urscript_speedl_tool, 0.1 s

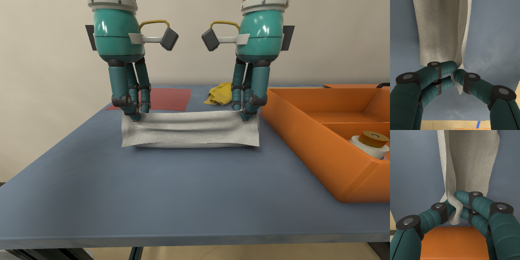R 94 116 247, 1 100 -4, -1 4 100, 0, tips 0 -6 143, 12 7 145, -12 7 145. L -108 116 244, 0 100 -4, 2 -4 -100, 0, tips 0 7 143, 12 -6 144, -12 -6 144. Base. Head 0 32. Camera 199, 0 53 85, 100 0 0

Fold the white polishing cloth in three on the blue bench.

speedl(in_tool([-0.002, 0.041, 0.035, 0.16, -0.01, -0.01]), a=5) # right
rq_move(255) # right
set_thumb([0.000, 0.000, 0.000]) # right
set_index([0.000, 0.000, 0.000]) # right
set_middle([0.000, 0.000, 0.000]) # right
speedl(in_tool([0.002, -0.041, 0.036, -0.16, 0.00, 0.00]), a=5) # left
rq_move(255) # left
set_thumb([0.000, 0.000, 0.000]) # left
set_index([0.000, 0.000, 0.000]) # left
set_middle([0.000, 0.000, 0.000]) # left
set_base([0.000, 0.000, 0.00])
set_head([0.00, 0.00])
